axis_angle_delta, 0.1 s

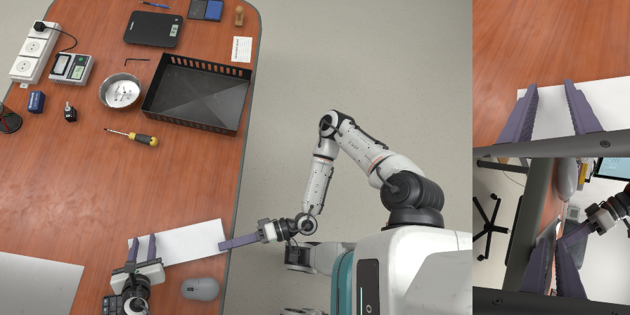R 437 -106 760, 91 37 -16, 15 6 99, 12. L 679 -89 758, 27 -66 -70, -92 -38 0, 40. Camera 396 -53 1683, 4 -35 -94, -99 -14 1

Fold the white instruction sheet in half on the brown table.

right position: -1.4 -1.1 0.3; rotation: -0.10 0.42 0.90 1.7; gripper: 1.3
left position: 0.0 0.1 -0.4; rotation: 0.86 0.21 0.46 0.3; gripper: 4.0
